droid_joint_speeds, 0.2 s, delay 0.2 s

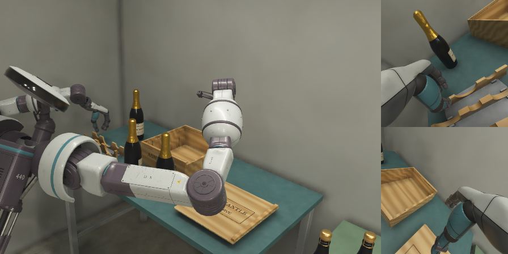R joints 38 91 30 106 89 -85 17, 615 -578 317, 0 0 -100, 100 0 0, 119, tips 21 -14 152, 30 130 154, 6 130 155. L joints 118 57 -74 112 67 -70 37, 774 203 109, 1 0 -100, -95 33 0, 26, tips 22 -33 153, 30 -79 155, 6 -80 154. Torso joints 280. Base. Camera -786 -1010 930, 85 36 -38, 40 -91 4

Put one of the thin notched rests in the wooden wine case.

[0.00, 0.00, 0.00, 0.00, 0.00, 0.00, 0.00, 0.00, 0.000, 0.000, 0.000, 0.000, 0.000, 0.000, 0.000, 0.000, 0.000, -0.04, 0.01, -0.01, 0.00, -0.03, 0.03, 0.01, 0.84, -0.002, -0.006, -0.006, 0.000, 0.012, -0.006, 0.000, 0.005, -0.006, 0.000, 0.000, 0.000, 0.00]
